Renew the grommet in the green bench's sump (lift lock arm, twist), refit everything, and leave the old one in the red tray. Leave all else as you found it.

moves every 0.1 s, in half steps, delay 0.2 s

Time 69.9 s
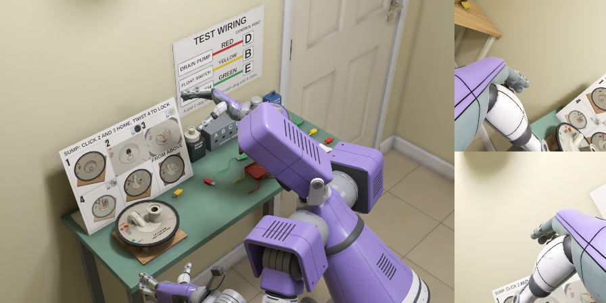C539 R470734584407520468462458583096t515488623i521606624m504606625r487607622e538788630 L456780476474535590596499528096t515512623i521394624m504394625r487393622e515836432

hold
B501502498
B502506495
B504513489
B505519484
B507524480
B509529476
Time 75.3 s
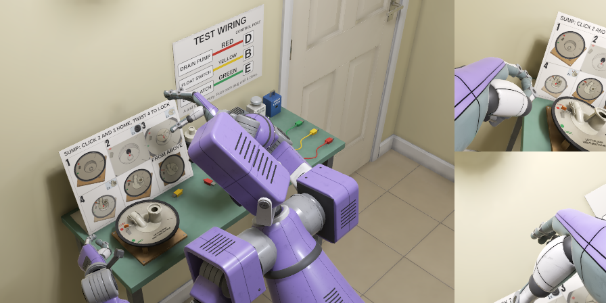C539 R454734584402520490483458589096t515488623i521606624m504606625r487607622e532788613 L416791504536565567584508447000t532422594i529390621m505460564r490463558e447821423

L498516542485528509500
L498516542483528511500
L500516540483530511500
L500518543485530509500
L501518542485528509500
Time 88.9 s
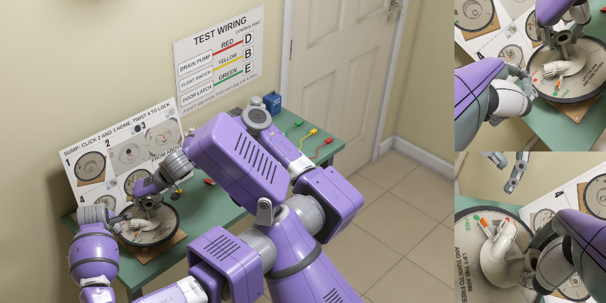C539 R434805559502598521400500506021t513528623i521563625m505564626r487559621e515757598 L416801522519598499530493405000t532422594i529390621m505460564r490463558e430770428

R534474539500498500500e543494529
R553486561t502519494e567500544
R566494575500498500500
R571500581500496500500
R571502578t503523492i499486495m501487494
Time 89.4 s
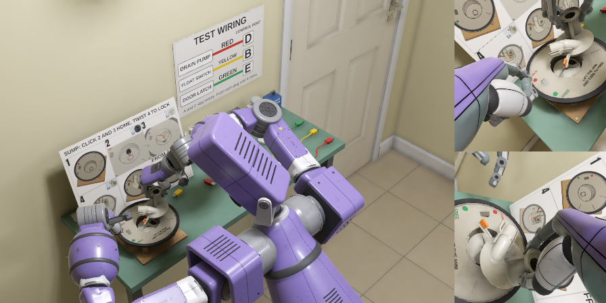C539 R441798567501598521400500505021t514527624i521563625m504564626r487558622e524755604 L416801521519598499530493405000t532422594i529390621m505460564r490463558e430770428

R570502580498498499500t503522494i499487496m501488495e598518536
R568506579498498499500t503523492i499486495
R562512570501498498500t502520494i499488496
R545530549501498498500
R526550529
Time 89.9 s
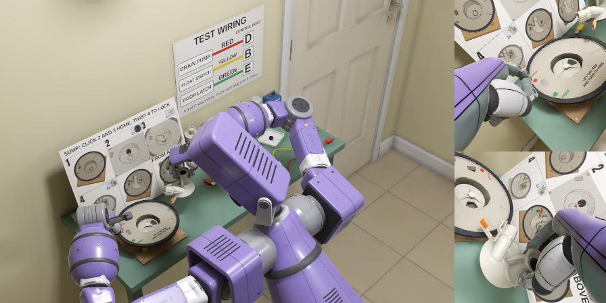C539 R462799591500598520400500502021t514527623i521563625m504564625r487558621e555763616 L416801522519598499530493405000t532422594i529390621m505460564r490463558e430770428

R510566514
R502570504e504528505
R500560500e504522505
R501546498t503522494i499487496
R501534498t503520494i499488496
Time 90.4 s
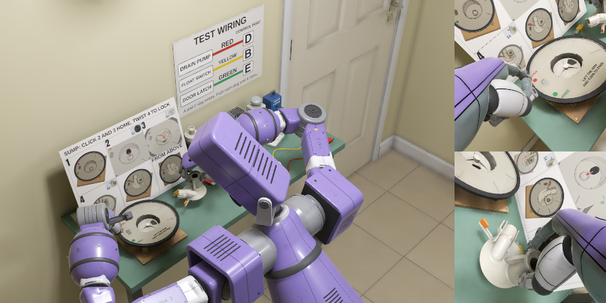C539 R467812597500598521400500501021t515527623i521563625m504564625r487558621e560770618 L416801522519598499530493405000t532422594i529390621m505460564r490463558e430770428

R500522500
R500510500t502520494
hold
Rt502523493i499486495
Rt502527491i499484494m500487494
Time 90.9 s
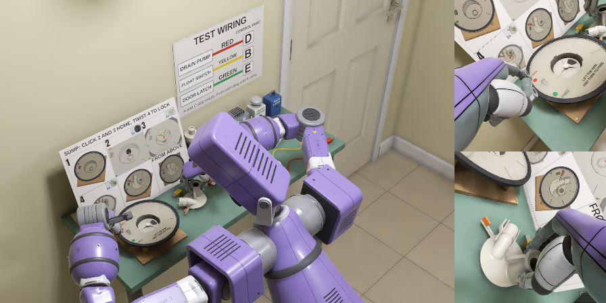C539 R467820597500598521400500501021t516527624i521563625m504563625r487558621e560774619 L416801521519598499530493405000t532422594i529390621m505460564r490463558e430770428

Rt502522493i500487495m500490495
Rt500507499i500496499m500496499
Rt500499500i500501500m501501500r500501500
Rt500499500i500502500m501501500r500502500
Rt500499500i500502500m501502500r500503500
Rt500498500i500502500m500502500r500503500
Rt500495500i500507500m500507500r500507500
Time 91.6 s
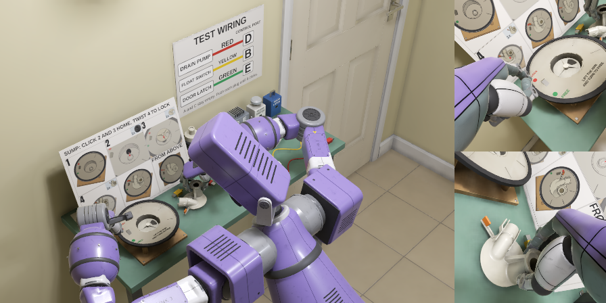C539 R468821596500598521400500501025t516524624i521565625m504565625r487559621e560774619 L416801521519598499530493405000t532422594i529390621m505460564r490463558e430770428

Rt500488500i500512500m500513500r500513500
Rt500486500i500516500m500516500r501518500
Rt500491500
Rr500511500
hold
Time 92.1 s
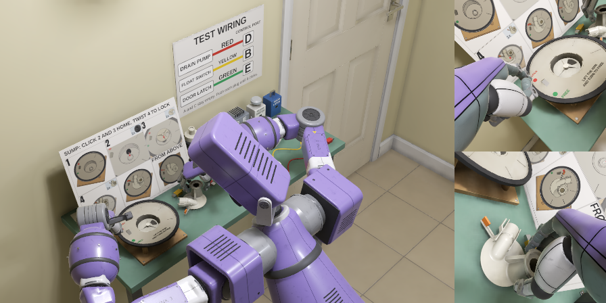C539 R468821596500598521400500501048t515514624i521577625m505578626r487573622e560774619 L416801521519598499530493405000t532422594i529390621m505460564r490463558e430770428

hold
hold
R500498500
R500482500
R500462500t500498501i500502501m499502500r500502500
R498446499t500493501i500508501m499507500r500508500
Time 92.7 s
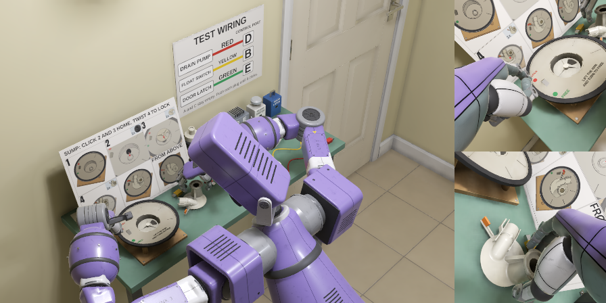C539 R468820596500598521400500501058t515510624i521583625m505584625r487584622e560773619 L416801522519598499530493405000t532422594i529390621m505460564r490463558e430770428

R498440496t500498500i500502500m500502500r500502500
R493442486496504499500t500495500i500505500m500505500r500505500e492464494
R488454471490510501500t500491500i500508500m500509500r500508500
R479474448486514500500t500486500i500514500m500513500r500512500
R474494430481520500500r500510500 L502500501
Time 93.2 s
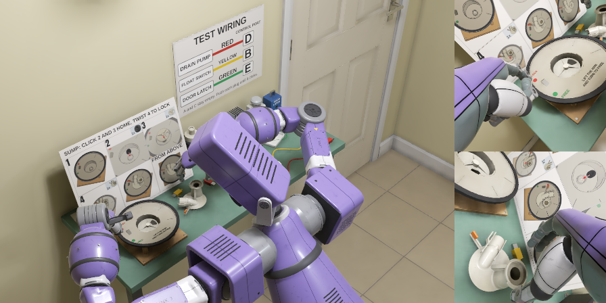C539 R467807595500598520400500502067t515506625i521588626m504588626r487588622e559767618 L416801522519598499530493405000t532422594i529390621m505460564r490463558e430770428

R471504421477522502500 L516508515
R470508418476524501500 L532514528
R470510418476524501500e437490482 L537518534
R470510418476524501500e438488478 L539518535
R470508418476522501500 L539518535
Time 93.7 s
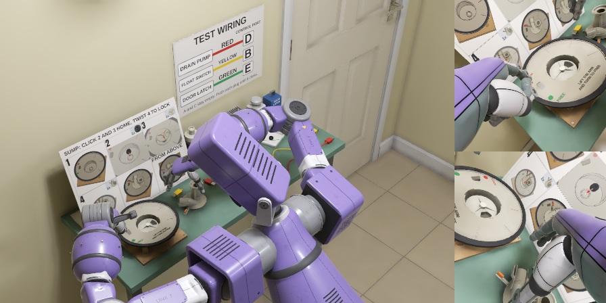C539 R459805573502600499403502523094t515492624i521602626m504601626r487601622e541763614 L421803526519598499530493405000t532422594i529390621m505460564r490463558e430764431

R473508422478522500500 L536516533
R482506452487514501500 L522510522
R493502481 L509502508502500501500
hold
hold
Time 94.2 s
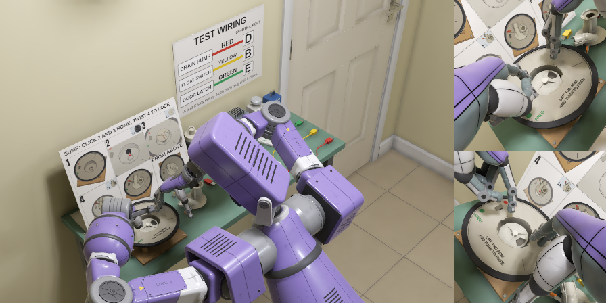C539 R453807555500598482408507538094t515492624i521602626m504601626r487601622e529762609 L429807533519598498530493405000t532422594i529390621m505460564r490463558e429756436

Ri500502499
Rt517511502i501504498m500504500r500501500
Rt546537496i502522489m500518498r500509498
Rt558565478i504530483m500534491r499517495
Rt537583459i505534475m500541482r496533484
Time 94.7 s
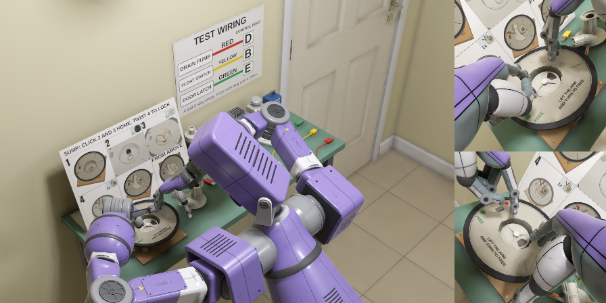C539 R453807555500598482408507538091t525497626i522604624m504603626r487602622e529762609 L429807533518598499530493405000t532422594i529390621m505460564r490463558e429756435

Rt498577454m500532480r496530483
Rt480550469i502511489m501515488
Rt486520487m501506494r499510491
Rt493504499i501497504m500493506r499504496
Rt494493510i501486513m500451522r501476515
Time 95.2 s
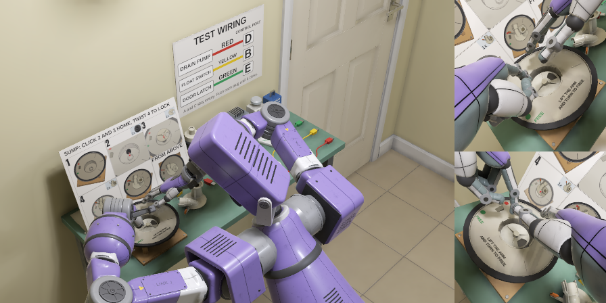C539 R453807555500598482408507538032t562599577i527643598m504650605r483640603e529762609 L429807533518598499530493405000t532422594i529390621m505460564r490463558e429756435

Rt488486515i502480517m500402501r505421514
Rt479481515i502478515m501404458r507398475
Rt479485509i501485509m502442442r506427440
Rt485494502i500490505m501485461
Rt494497499i500492504
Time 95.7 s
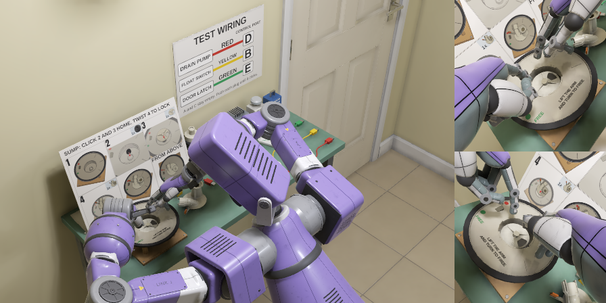C539 R453807555500598482408507538000t542585593i529620616m505544592r489547599e529762609 L429807533518598499530493405000t532422594i529390621m505460564r490463558e429756435

Rt499497501i500494503m500500493r500501494
R500504500m500501495 L502502501
R498518499t500497501 L509514508
R496534499t500499500 L518526517
R496538499497498501500 L519528518498498499500
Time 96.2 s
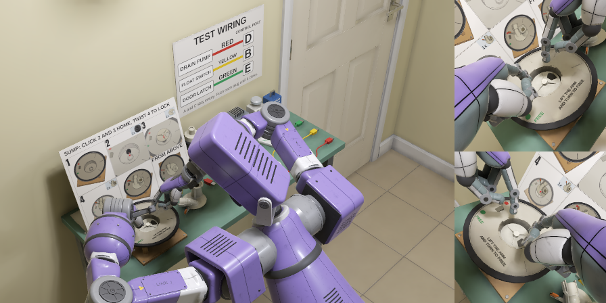C539 R453807555500598482408507538000t533579594i529610621m506540565r490537559e529762609 L429807533518598499530493405000t532422594i529390621m505460564r490463558e429756436

R498534499 L516526515
R500526500 L511522509
R498520499 L507518504
R498516499 L503512502
R500516500
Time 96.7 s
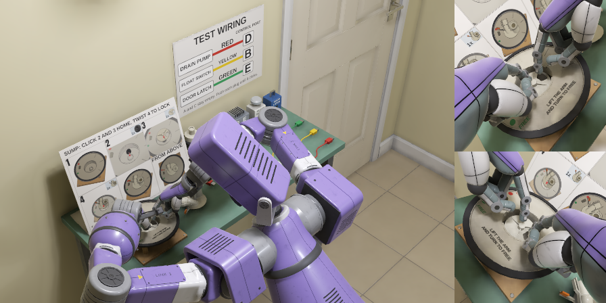C539 R452816555500598481407507537000t533578594i529610621m506540564r490537559e528769610 L433814537519598498531492405000t532422594i529390621m505460564r490463558e428752441

R500514500
R500512500
R501512498e500500500
R499510497
R492506494
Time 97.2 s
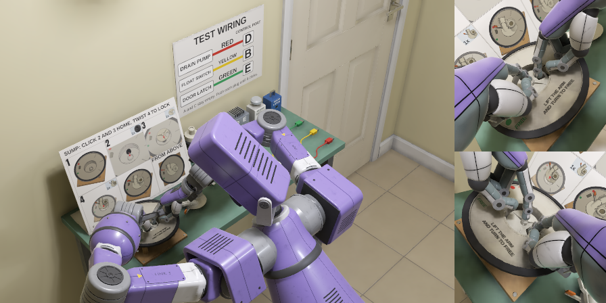C539 R452819555500598481407507537000t533578594i529610621m506540564r490537559e528770610 L434815537519598498531493405000t532422594i529390621m505460564r490463558e428752441

R485502490
R486500488
R489500488i502502499
Ri503504498
Ri504505498
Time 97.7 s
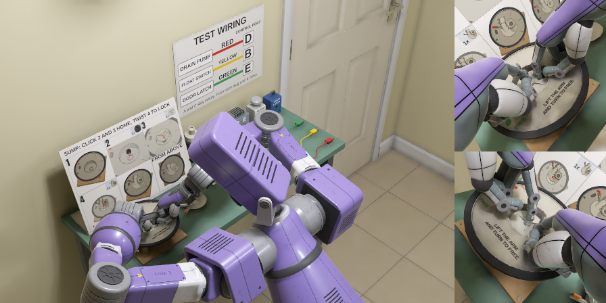C539 R450821554500598481408507538000t533578594i525607623m506540564r490537559e525770609 L434815537519598498531493405000t532422594i529390621m505460564r490463558e428752441

Ri507506498
R496500495
R496496495i509506498
R496494495i509508497
R496490495500496500500i508508497
R496486495i508508496
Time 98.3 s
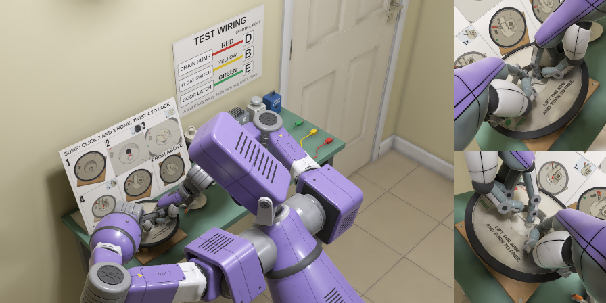C539 R450821553500598481408507539000t533578594i524606623m506540564r490537559e525770609 L434815537519598498531493405000t532422594i529390621m505460564r490463558e428752441

R496486495i509508496
R498488496i510507496
R498490496
Ri510507497 L501502498500500500500
Ri510506497 Li500500501
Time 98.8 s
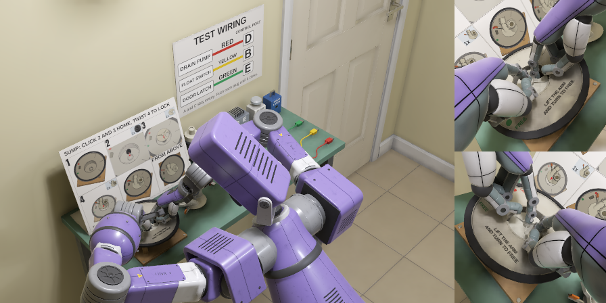C539 R450819554501598481408508539000t533578594i526609621m506540564r490537559e525769609 L434815537519598499531493405000t532422594i529390621m505460564r490463558e428752441

R498494496
R503500499 L498504499
R507504500 L498506499i501499499
R508504503 L500508500i501500500
R507504504i506502498 L501508498i500500499
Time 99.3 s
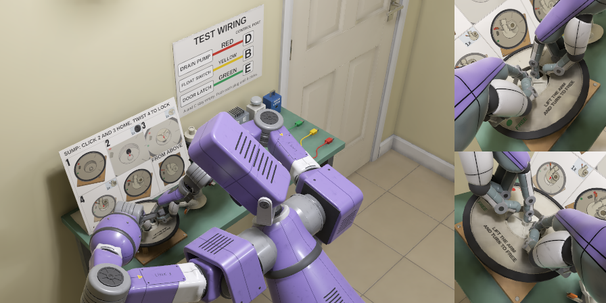C539 R451819554501598481408508539000t533578594i531612620m506540564r490537559e526770609 L434815537518598500531494405000t532422594i529390622m505460564r490463558e428752441

Ri505501499
Ri502501499
R500498500i500501500 Li500501501
Ri499500500
Ri499499500 Li500502501
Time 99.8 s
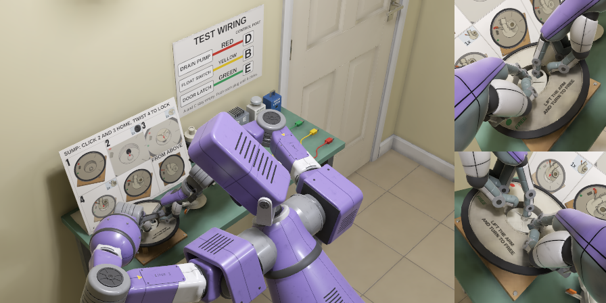C539 R452820555500598481408507538000t533578594i535614619m506540564r490537559e528770610 L434815537518598500531494405000t532422594i529389620m505460564r490463558e428752440

Ri499498501 L500504500i499502501
Ri500498501
Ri500499501 Li499502501
Ri499498501
hold
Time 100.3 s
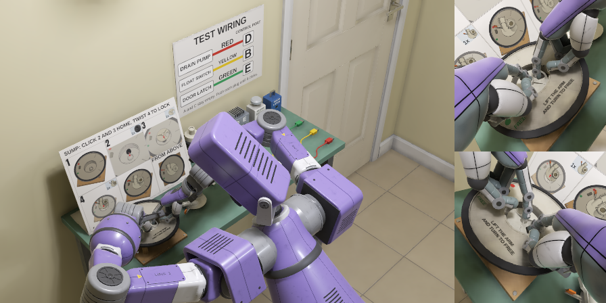C539 R452820555500598481407507537000t533578594i532611621m506540564r490537559e528770610 L434815537519598499531493405000t532422594i529390621m505460564r490463558e428752441

Ri498498501 Li498502500
Ri497499500
hold
R500500500i498500500 Li499502501
R500496500i498500500 Li499503501
R500492500
R500488500 Li499502501
R500486500 Li499502501
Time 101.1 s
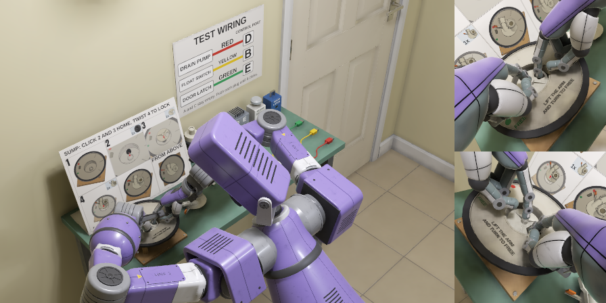C539 R452819555500598481407507537000t533578594i529610621m506540564r490537559e528770610 L434815537519598499531493405000t532422594i528391621m505460564r490463558e428752441

R500484500
R500484500e502482497
Ri501500500e503488499 Li500501501
hold
hold
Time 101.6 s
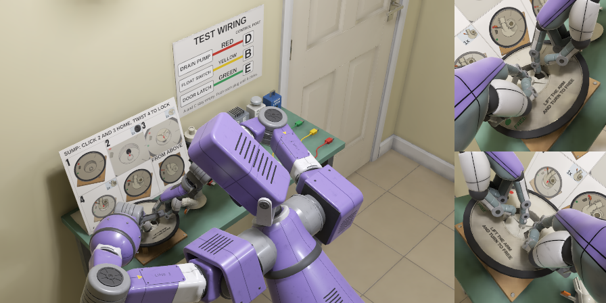C539 R452816555500598481407507537000t533578594i528610621m506540564r490537559e528767610 L434815537519598499531493405000t532422594i528391621m505460564r490463558e428753441

R500500500
L498502499
R497500498 L493502496i501500500
R493500496 L488500490
R496502495 L487500487i499500500
R498504496 L489500488i499499499
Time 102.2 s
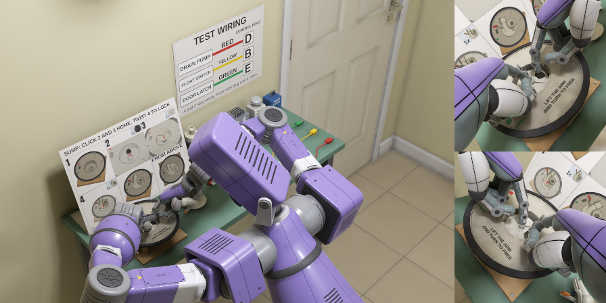C539 R452815555500598481407507537000t533578594i529610621m506540564r490537559e528767610 L433815537519598499531493405000t532422594i530390622m505460564r490463558e428754439

R498508499 L494504494i499500500
R499508502 L498508499
R500508500 L500510500
R500506500 L500510500
R496504495 L502506504
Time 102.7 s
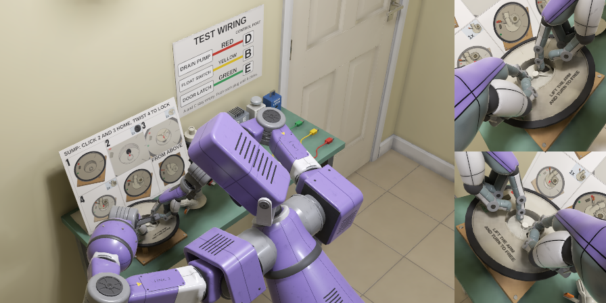C539 R451817554500598481407507537000t533578594i529610621m506540564r490537559e527768609 L431817535519598499531493405000t532422594i528390622m505460564r490463558e428756438

R493502493 L507504507i500499499
R493502493 L509502508
R493502496 L508502506i501500500
R495502497i501501500 Li502500500
hold
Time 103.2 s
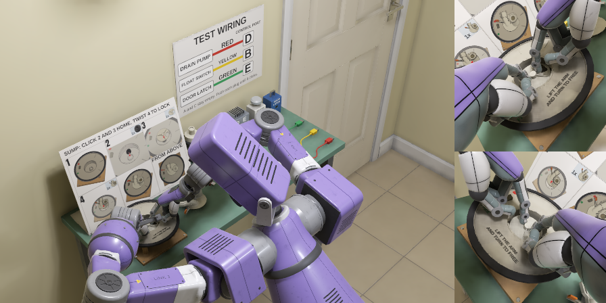C539 R450817553500598481407507537000t533578594i528609621m506540564r490537559e526768609 L432817536518598499531493405000t532422594i527390621m505460564r490463558e428755439

hold
R499502497i503504499 Li504500500
R499498497 L500498500i505500500
R499494497i504505498 L500494500
R498488499i504504498 L502488501i505499499
R501482498i504504498 L502482501
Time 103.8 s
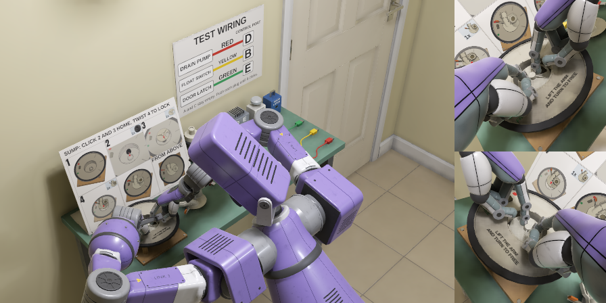C539 R450817553500598481408507538000t533578594i527608622m506540564r490537559e525768608 L432817536518598499532493405000t532422594i528391622m505460564r490463558e428754439

R501478498i504504498 L502478501i504497498
R498478499i504505498 L502480501
R498486499 L502486501
Ri505504498 Li504496499
hold
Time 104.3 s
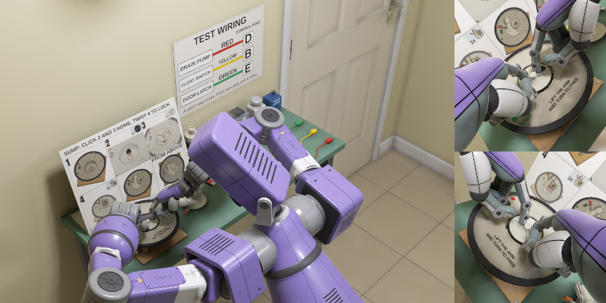C539 R450813553500598481408507538000t533578594i528609622m506540564r490537559e526766608 L432813536518598499532493405000t532422594i529392621m505460564r490463558e428754439

hold
R498498496
hold
R491498503 L496500509
R478498519i505504498 L482498524i504496498
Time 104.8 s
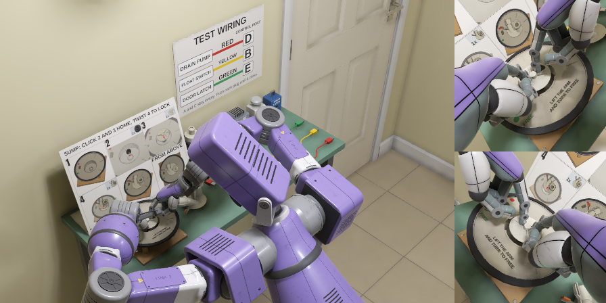C539 R450812553500598481408507538000t533578594i528610621m506540564r490537559e526766608 L432812536518598499532493405000t532422594i529391622m505460564r490463558e428753439

R467498531e500500500 L472498534
R464498533 L467498538
R466498530 L470498535i504495498
R473502523 L478502526
R483506515 L488506518
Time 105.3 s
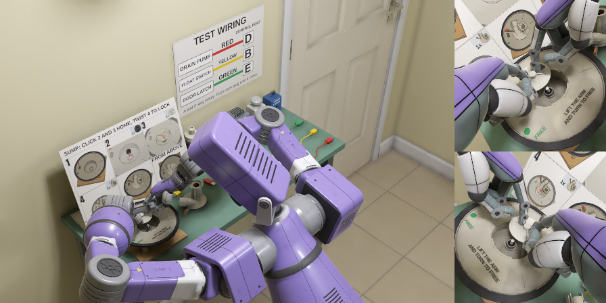C539 R445812559500598481408508538000t533578594i528610621m506540564r490537559e525766608 L426812542519598498532492405000t532422594i529391621m505460564r490463558e427749446

R492510504i505503499 L496510509
R497508498 L499508504
hold
L502502501
Li504497499
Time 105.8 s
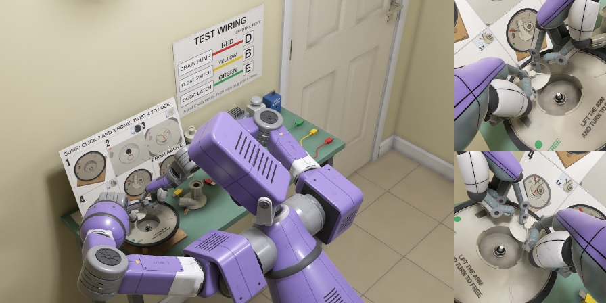C539 R441814563500598481408507538000t533578594i529610621m506540564r490537559e525768608 L422814545518598499532493405000t532422594i529390621m505460564r490463558e426748450

hold
R501500498i506503498 L500500500
R504498501 L498498496i504496498
R508490503i505502499 L497492493
R510482499 L498482492
R515482491i502500500 L507480486
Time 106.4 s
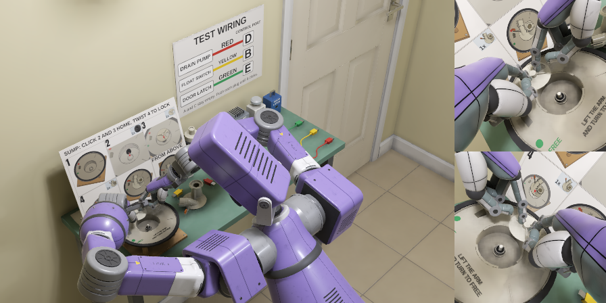C539 R442813563500598481408507538000t533578594i532612620m506540564r490537559e526768609 L422813545519598499531493405000t532422594i530388621m505460564r490463558e426749449

R525488476 L522488474i500499499
R532496466i496498501 L532498466i497503501
R535506465i495498501e506492502 L534506463i497504502
R530518469e501494498 L528516468
R520530477 L520528480i499502501
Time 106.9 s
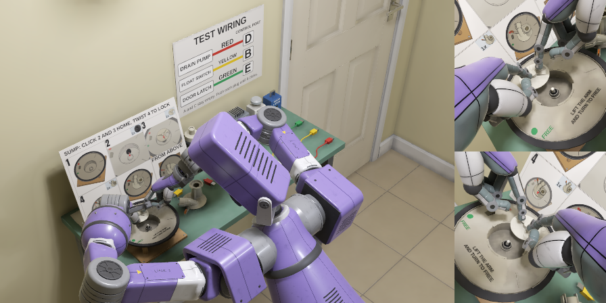C539 R448810558500598481407507537000t533578594i532612621m506540564r490537559e528766609 L427811538518598499531493405000t532422594i531388620m505460564r490463558e428753440

R512528486i499499500 L512528489
R505514496 L506516494
hold
L500500500
hold
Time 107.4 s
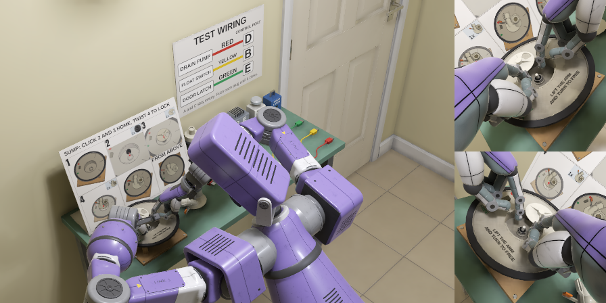C539 R452816554500598481407507537000t533578594i529610621m506540564r490537559e527767609 L431816534519598499531493405000t532422594i529390622m505460564r490463558e428757437

R497500501 L499500504
R490500501 L499500509
R486500500 L497500512
R486500503 L495498511
R491500506 L494498508
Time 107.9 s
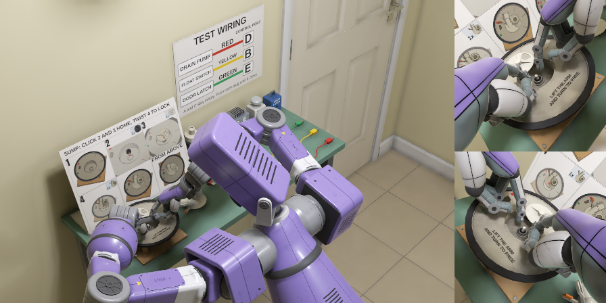C539 R450816554500598481407507537000t533578594i529610621m506540564r490537559e526767609 L431816536519598499531493405000t532422594i529390622m505460564r490463558e428755439

R493498507 L494500508
R494498506 L494500508
R494500506 L494500506
R498502503 L497500501
R506502499 L502500494
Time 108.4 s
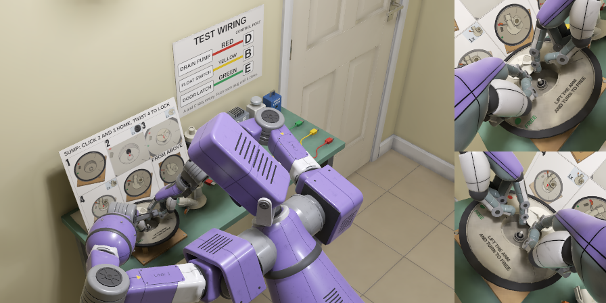C539 R448816555500598481407507537000t533578594i529610621m506540564r490537559e526768609 L429816538519598499531493405000t532422594i529390622m505460564r490463558e427753441

R514500493 L506500487
R521500490 L510502481
R518500491 L511502483
hold
R503500499 L501500498
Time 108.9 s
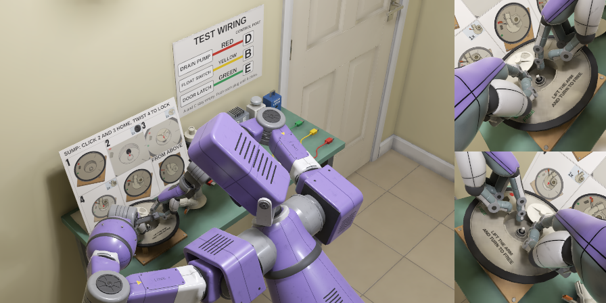C539 R452816554500598481407507537000t533578594i529610621m506540564r490537559e527768609 L431816535519598499531493405000t532422594i529390622m505460564r490463558e428757438

hold
hold
R500510500 L501510498
R500522500 L500520500
R500522500 L500522500
R498516499 L500516500
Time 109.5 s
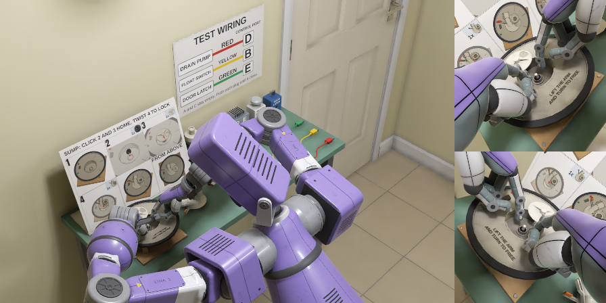C539 R452817554500598481407507537000t533578594i529610621m506540564r490537559e527769610 L431817534519598499531493405000t532422594i529390622m505460564r490463558e428757438

R496508495 L505508503
R493502493 L507502507
R491500492 L509500508
R489500491 L511500509
R489500491e490492493 L509502508i502497499
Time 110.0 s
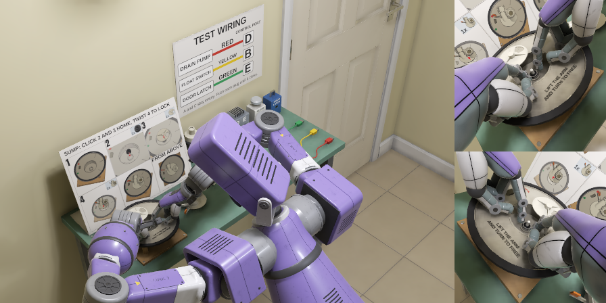C539 R451820553500598481407507537000t533578594i527608622m506540564r490537559e525770609 L432820535519598499531493405000t532422594i528392622m505460564r490463558e427756439

R491502492i504505499 L509502508
Ri506506498 Li504495498
Ri508506498 Li507495498
Ri509507498 Li509494498
Ri509508497 L503504502i510493497
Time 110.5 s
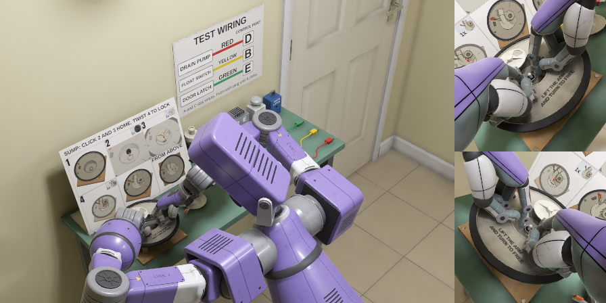C539 R450820552499598482408507539000t533578594i523604623m506540564r490537559e524769608 L433820536518598499532493406000t532422594i523396623m505460564r490463558e427754440

Ri510508497 Li510492497
R498504496i511511495 L503504502i511491496
Ri511510496 Li511491496
Ri510511496 Li510490496
R496502495i511511495 L503502502i511488495
Ri512512495 Li512487494
R495502497 Li512487494
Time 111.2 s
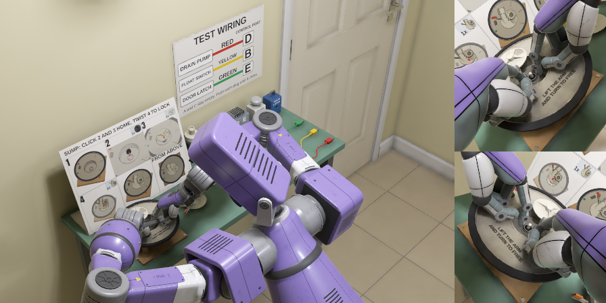C539 R450820552499598482408507539000t533578594i525606623m506540564r490537559e524769608 L433820536518598499533493406000t532422594i525395623m505460564r490463558e427755440

Ri513512494 L505502503i513487494
R493500496i514513493 L505500503i514486494
Li514486493
R494498494i514513493 L506498506i514487493
R494496494 L506496506i514485491
R494494494i514514492 Li514487493
